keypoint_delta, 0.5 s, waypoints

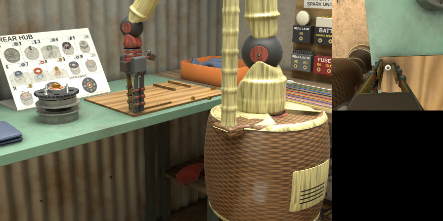R -117 432 1591, 1 100 0, -67 1 75, 27. Base. Camera 1306, 0 27 96, 100 1 0

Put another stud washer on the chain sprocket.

R500501501493499507508499491 B500500500
